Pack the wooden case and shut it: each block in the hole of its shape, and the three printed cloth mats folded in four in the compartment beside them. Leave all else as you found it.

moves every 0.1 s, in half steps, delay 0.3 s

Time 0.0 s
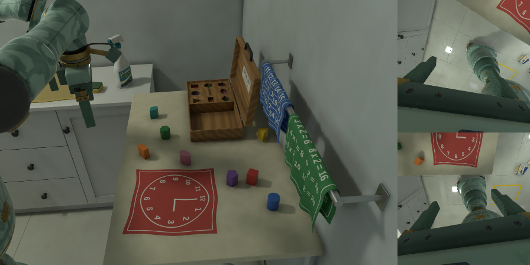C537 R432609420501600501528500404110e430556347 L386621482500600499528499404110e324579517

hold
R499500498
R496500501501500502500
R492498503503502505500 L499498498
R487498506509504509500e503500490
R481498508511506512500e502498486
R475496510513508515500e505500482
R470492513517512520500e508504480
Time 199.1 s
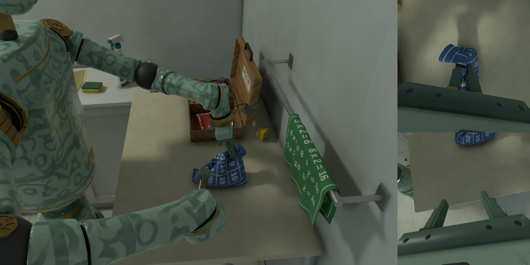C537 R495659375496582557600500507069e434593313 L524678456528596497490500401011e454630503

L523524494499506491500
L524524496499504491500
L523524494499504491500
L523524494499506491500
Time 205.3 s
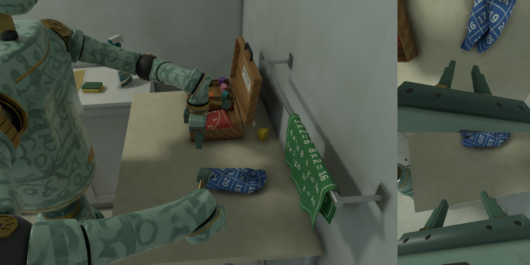C537 R495659375496582557600500507069e434593313 L496672464500600500489500401035e452629519

L509548496500506500500
L509554496500506500503
L509556496499506498500
L508552497499506498500
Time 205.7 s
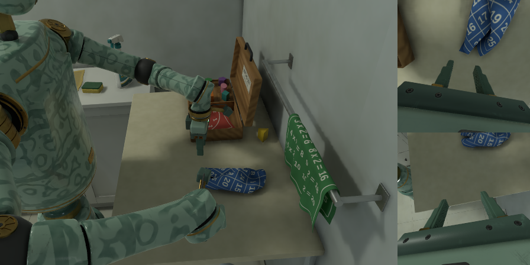C537 R495659375496582557600500507069e434593313 L498679463500600500487500401043e451632517

L505544497
L503536498502504499500
L502530499
L500526500499500498503
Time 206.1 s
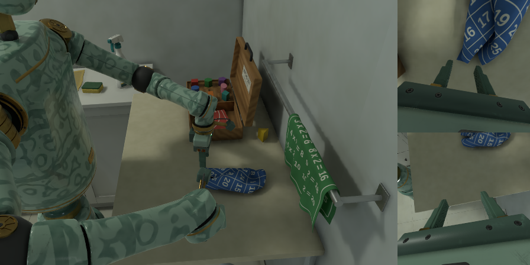C537 R495659375496582557600500507069e434593313 L500691462499600500482500402046e448638512

L500522500
L500520500
L500516500
L500514500
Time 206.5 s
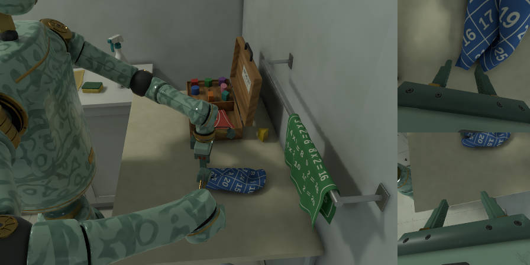C537 R495659375496582557600500507069e434593313 L500698462500600500481500402049e447640510

L500510500
L497506500
hold
L500500500
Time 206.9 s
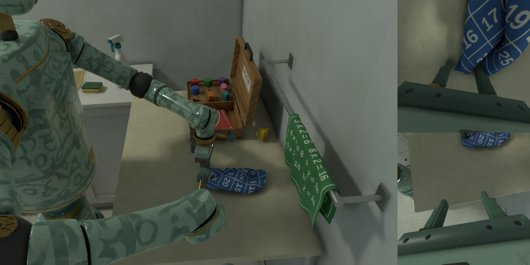C537 R495659375496582557600500507069e434593313 L500702462500600500481500402049e446641509

hold
hold
L500500500500500500492
L500502500500500500485
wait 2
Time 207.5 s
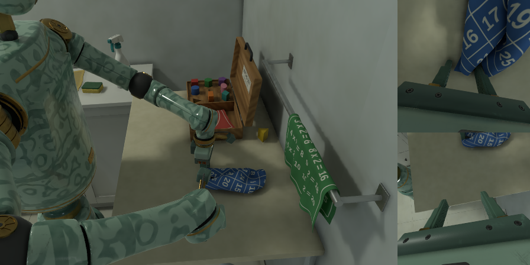C537 R495659375496582557600500507069e434593313 L500702462500600500481500402049e446642509

L499502498500500500490
L499502498498500501490
hold
hold
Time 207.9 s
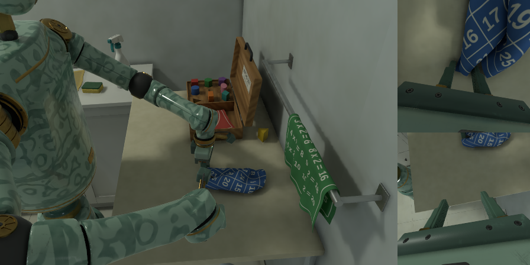C537 R495659375496582557600500507069e434593313 L500702462500600500481501402034e446642509

L499502498500502500493
hold
hold
hold
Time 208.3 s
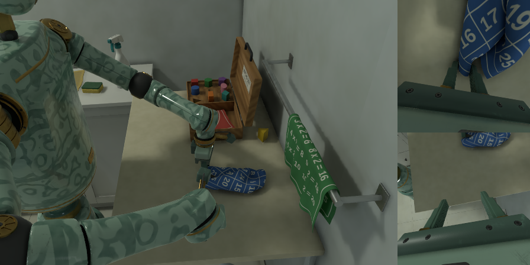C537 R495659375496582557600500507069e434593313 L500702462500600500481500402025e446641509

L499502498498500501492
hold
hold
L499502498499500498494
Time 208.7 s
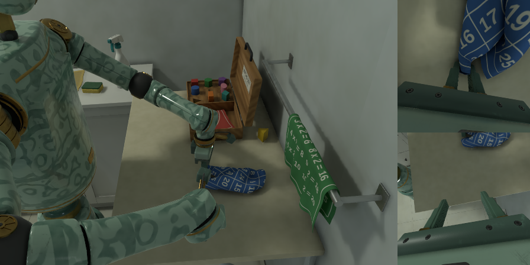C537 R495659375496582557600500507069e434593313 L500702462500600501481501402019e446641509

L499502498499500498494
L497502500500500500495
L497502500498500501495
L499502498498500501500
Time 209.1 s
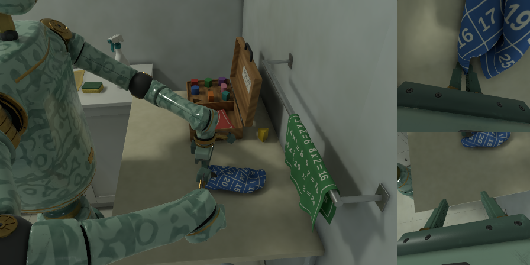C537 R495659375496582557600500507069e434593313 L500702462500600500481500402010e446642509

hold
hold
hold
R501500504498504501500 L497500500
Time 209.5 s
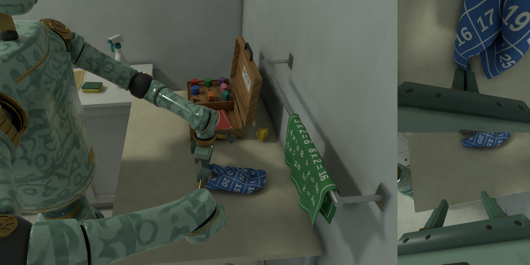C537 R495659375496582557600500507069e434593313 L500702462500600500481500402003e446642509

R500502510496508501494 L498496501499502498500
R501502519493514500500 L497490507499504498500
R503504525491518501494 L497486510500506497500
R503506532487524502500e514480510 L496482512499506496500
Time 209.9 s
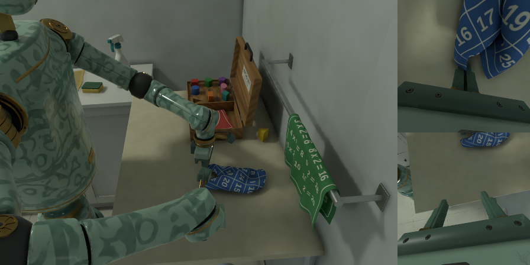C537 R495659376497582557600500505068e434593314 L500702462500600500481500402003e446642509

R504506537485528503495 L498480511498506497500
R503506539487528502500 L498480514498508497500
R503508539487528502500 L497482517499510496500
R504508541488530504500 L498486518498510494500
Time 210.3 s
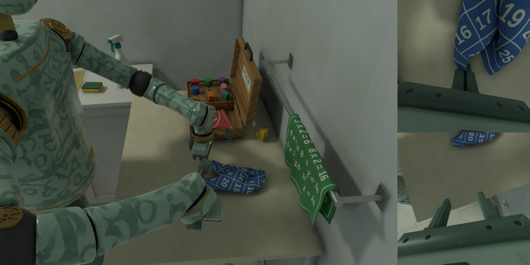C537 R496661382505587549599501489052e436591315 L500699464503600499477500403003e445642512

R504510544487530506500e537490532 L497488520498510494500
R502512548489530508500 L496492522497512495500
R503514549491530509497 L497494524497514495500
R504512551491530509500e544490549 L497494524497514495500
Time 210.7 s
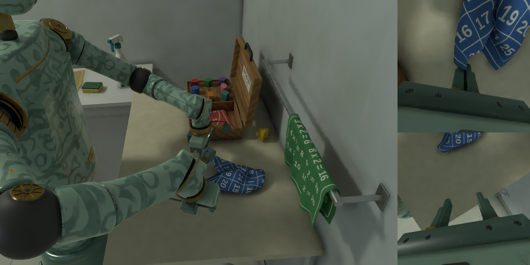C537 R497663391512591539594501467052e442586320 L499696468507600498470500405003e444641518

R503512549491532509500e543498551 L499494523498514494500
R503512549491532509500 L499494523498514494500
R503512549492530510500 L496494522497514495500
R503512549490530510500 L496494525495514493500
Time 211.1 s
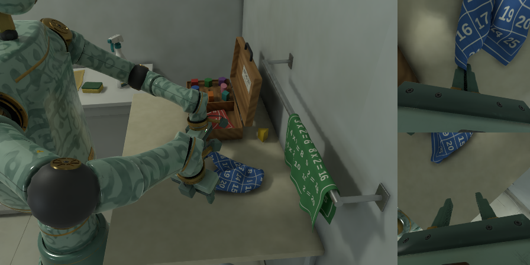C537 R498666402514595528584503446049e452584330 L499694473510599495460499408003e441642524

R501514550490530510500 L497494524495514493500
R501512550491530509500 L497492524497512495500
R503512549491530509500 L497494524497512495500
R503512549491530509500 L496494522495514493500
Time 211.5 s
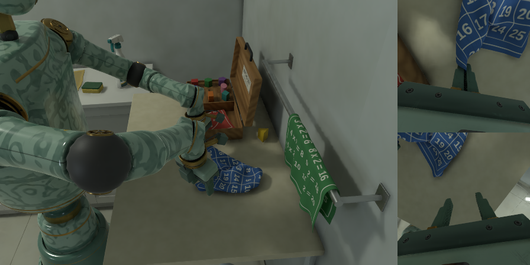C537 R498669413513597518569504428049e461582343 L498693478514599491450499413003e438642531

R503514549491530509500 L496494522497514492500
R503516549491530509500 L498494521498512494500
R502518548491530509500 L498496518498512497500
R502520548495528506500 L499496516498510497500
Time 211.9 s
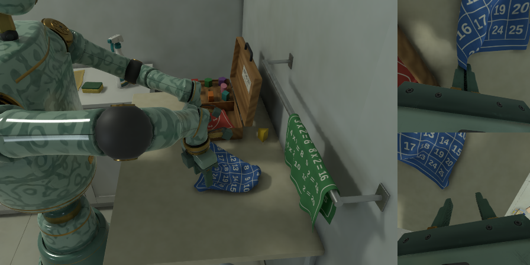C537 R499672424510599509551503414049e468581360 L498692483517598487442499419003e435642537

R503526547496526505500 L498496511498506497500
R504534544497526507500 L499498506
R504538541499524506500e503548542 L498498501500502500500
R505534535500522503500
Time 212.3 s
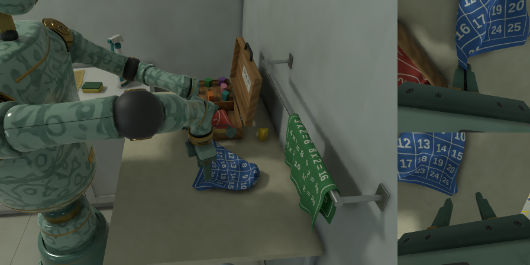C537 R500676435505600502530500405049e471583376 L497691487519597484435500424003e432642541

R503530529500518503500
R502522523500514503500
R502512516500508500500
hold
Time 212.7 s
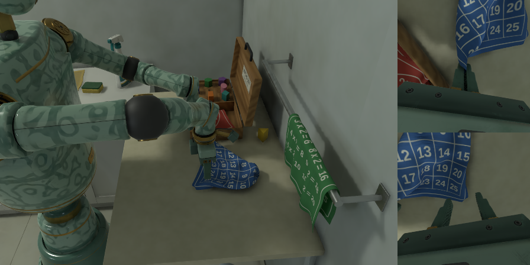C537 R501684443501600500512500401049e471592386 L497691487519597483434500425003e431641542

R500500500502502499500
hold
R500500500500500500500
hold
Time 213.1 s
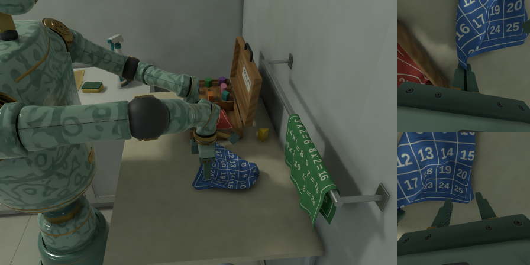C537 R501687446500600500507500400049e471596391 L497691487519597483434500425003e431641542

hold
R496500498500496500500
R494504499500492500500
R490510500500486500500
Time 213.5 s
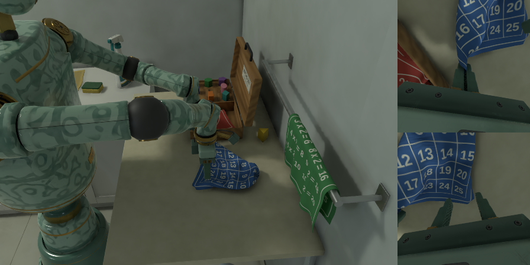C537 R501687446500600500507500400049e471596391 L497691487519597483434500425003e431641542

R487514499500478500497
R484518499500472500500
R483520500500470500497
R480520499500470500500
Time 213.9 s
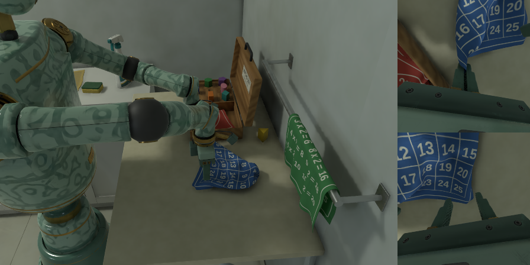C537 R500689446500600500515500401049e471597391 L497691487519597483434500425003e431641542

R483520500500472500500
R486520500502476499500
R487518499502482499500
R492518499500488500500
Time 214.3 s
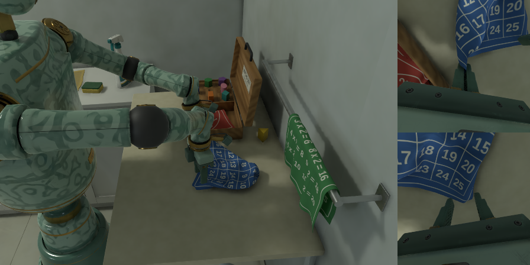C537 R496693446500600499537500407044e471600390 L497691487519597483434500425003e431641542

R497516500
R498516501500498500500
R497516500
R499514498
